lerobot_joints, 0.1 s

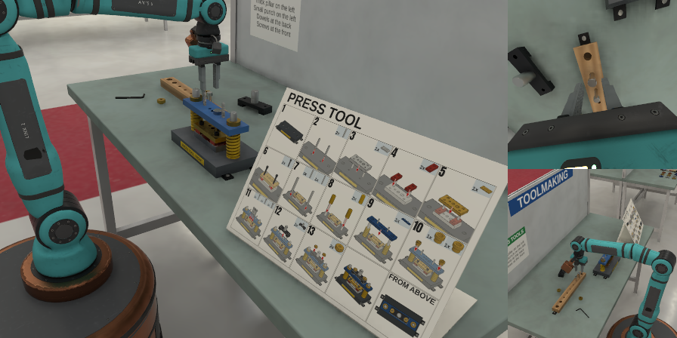R joints 25 -10 109 0 81 -92, 507 -210 965, 0 -1 -100, -92 40 0, 34. Base. Camera -567 -1053 1418, 74 47 -48, 54 -84 3
{"j1.pos": 25.0, "j2.pos": -9.9, "j3.pos": 109.1, "j4.pos": -0.4, "j5.pos": 80.7, "j6.pos": -91.6, "grip.pos": 31, "forward.pos": 0.0, "left.pos": 0.0, "turn_left.pos": 0.0}

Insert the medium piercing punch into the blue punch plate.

{"j1.pos": 24.9, "j2.pos": -9.6, "j3.pos": 110.9, "j4.pos": -0.1, "j5.pos": 78.6, "j6.pos": -91.6, "grip.pos": 31, "forward.pos": 0.1, "left.pos": 0.1, "turn_left.pos": 0.0}
